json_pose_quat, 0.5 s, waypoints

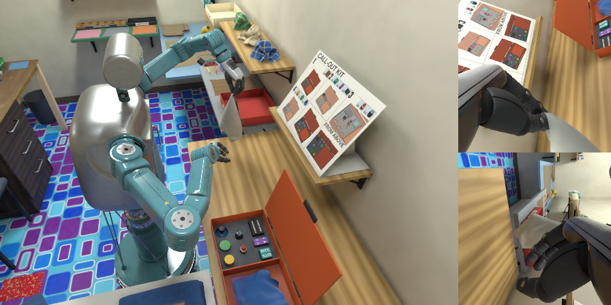R 417 -109 226, 68 17 -72, -14 99 9, 23, tips 15 28 124, 21 66 125, 4 66 125. L 499 74 406, 9 7 -99, -62 79 0, 0, tips 15 -40 126, 22 -50 126, 6 -46 124. Base. Camera 234 -949 1012, 17 73 -66, 97 -23 0
{"right": {"position": [0.417, -0.109, 0.226], "rotation": [0.369, -0.050, 0.925, 0.071], "gripper": 0.023, "thumb": [0.015, 0.028, 0.124], "index": [0.021, 0.066, 0.125], "middle": [0.004, 0.066, 0.125]}, "left": {"position": [0.499, 0.074, 0.406], "rotation": [0.053, -0.325, 0.944, 0.019], "gripper": 0.000, "thumb": [0.015, -0.040, 0.126], "index": [0.022, -0.050, 0.126], "middle": [0.006, -0.046, 0.124]}, "base": [0.000, 0.000, 0.000]}

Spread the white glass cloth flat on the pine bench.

{"right": {"position": [0.410, -0.095, 0.210], "rotation": [0.458, -0.122, 0.876, 0.086], "gripper": 0.037, "thumb": [0.015, 0.020, 0.124], "index": [0.021, 0.074, 0.125], "middle": [0.004, 0.074, 0.125]}, "left": {"position": [0.504, 0.052, 0.441], "rotation": [0.232, -0.271, 0.932, 0.063], "thumb": [0.019, -0.073, 0.110], "index": [0.019, -0.029, 0.116], "middle": [0.005, -0.038, 0.120]}}
